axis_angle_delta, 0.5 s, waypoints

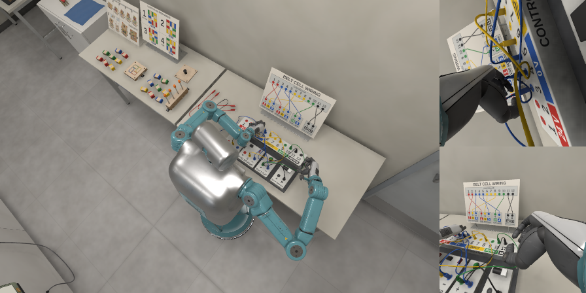R 376 -323 1061, 6 71 -70, 100 -9 0, 9, tips 17 30 106, 18 64 108, 7 44 75. L 509 68 918, 57 63 -53, -74 67 0, 8, tips 17 -31 106, 18 -63 108, 6 -44 74. Base. Camera -136 -397 2387, 23 34 -91, 62 -77 -13

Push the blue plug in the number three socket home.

right position: 0.0 0.0 0.0; gripper: 0.9; thumb: 0.0 0.0 0.0; middle: 0.0 0.0 0.0
left position: 0.0 -0.1 0.1; rotation: 0.04 -0.04 -1.00 0.4; gripper: 0.0; thumb: 0.0 -0.5 0.0; index: 0.0 1.0 0.0; middle: 0.0 0.0 0.0
